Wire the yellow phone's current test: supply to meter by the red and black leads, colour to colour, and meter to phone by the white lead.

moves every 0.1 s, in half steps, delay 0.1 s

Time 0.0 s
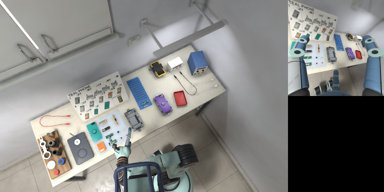C568 R466806302495542591600506503142t500418647i571541647m429541647e551758270

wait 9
R501500502498502501500t500501500i499500500m501500500
R505502506495508507500t500512500i490494500m510494500
R512506514490516513500
R517510523484524521500t500510499i491495499m509495499
R522512529479532525500t500507499i491495499m509495499
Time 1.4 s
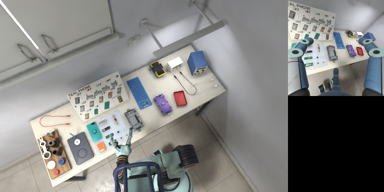C568 R468807305499546589599513495125t500429647i561535647m439535647e551758269

R526514533478540529500t500506500i490495500m510495500
R527514535479546534500t500505500i490494500m510494500
R527516535482548534500t500506500i489494500m511494500
R527516535483550533500t500507500i490494500m510494500
R527514535485550531500t500508500i490494499m510494499
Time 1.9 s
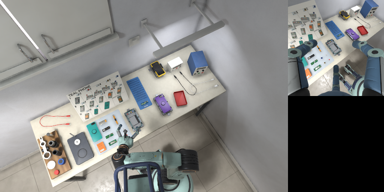C568 R475812314516564575581535452096t500439646i546527647m454527647e552757263

R527514535487550532500t500509500i490494495m510494495
R528514536490552532500t500509500i490494491m510494491
R527514535492552531500t500509500i488493488m512493488
R527514535492552531500t500512495i490494491m510494491
R527516535493552529500t500512491i490494495m510494495
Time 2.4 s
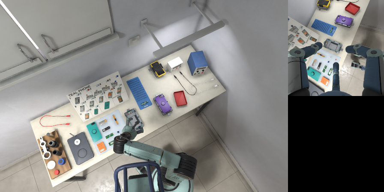C568 R483816323527578556535546419059t500453646i529517636m471517636e548756257

R527516535495554528500t500512488i491495498m509495498
R527514535498554528500t500512491i495497499m505497499
R527514535498554528500t500509495i495497500m505497500
R528514534498554528500t500507498
R530516535499554527500t500505499i497498500m503498500
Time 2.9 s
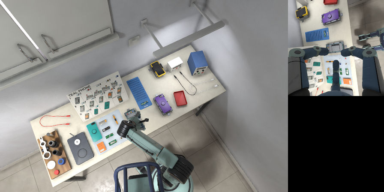C568 R491821332529588538478544413031t500472633i519511633m481511633e542755254

R530516535501554526500t500504500
R528516536502556527500t500506500
R530516535502556527500t500503499i498499498m502499498
R528516534501556526500t500503500i499500500m501500500
R530516535502556524500t500501499i498499499m502499499
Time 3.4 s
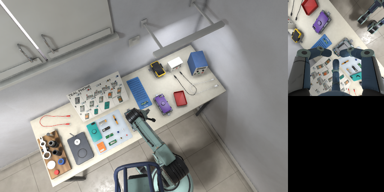C568 R499826341522595525428532439022t500479632i516509632m484509632e536755254

R528516536502556524500t500499501i501500501m499500501
R530516535502554524500t500501501
R530516535502556524500i501501501m499501501
R530516535504556526500t500501500
R530518535504556526500
